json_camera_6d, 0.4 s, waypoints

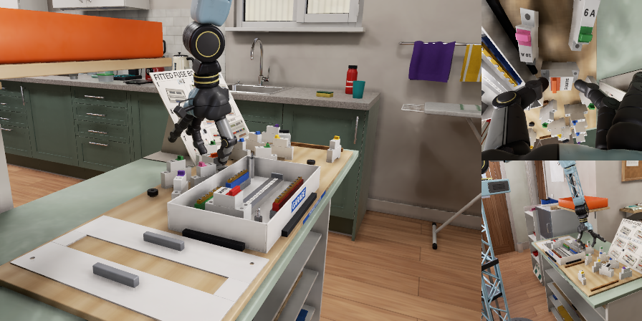R -73 -23 1003, 4 88 47, -72 -30 62, 49, tips 0 -37 176, 30 125 157, 0 35 178, -30 124 157. Camera 352, 2 -96 -29
{"arm": {"position": [-0.073, -0.023, 1.003], "rotation": [-0.690, 0.362, -0.627, -0.723, -0.301, 0.621], "gripper": 0.049, "thumb": [0.000, -0.037, 0.176], "index": [0.030, 0.125, 0.157], "middle": [0.000, 0.035, 0.178], "ring": [-0.030, 0.124, 0.157]}}

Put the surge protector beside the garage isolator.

{"arm": {"position": [-0.073, -0.016, 1.004], "rotation": [-0.686, 0.358, -0.634, -0.727, -0.292, 0.622], "gripper": 0.025, "thumb": [0.000, -0.022, 0.172], "index": [0.030, 0.122, 0.159], "middle": [0.000, 0.012, 0.172], "ring": [-0.030, 0.120, 0.161]}}
